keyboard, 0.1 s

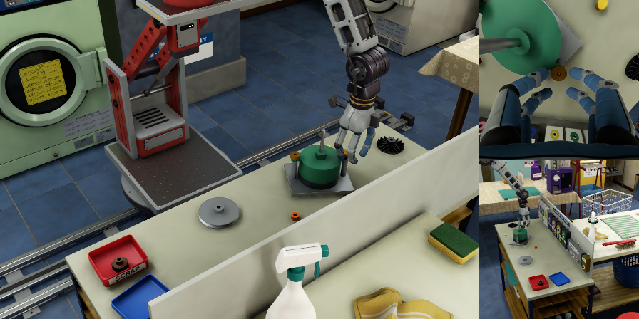R 295 815 1080, 0 100 1, 66 0 75, 31, tips 18 -24 147, 18 24 147, -18 20 146, -18 -20 146. Base. Camera 911, 0 61 79, 100 0 0

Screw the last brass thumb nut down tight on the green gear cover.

> d1 w3 q11 x1 ring 0 -1 1
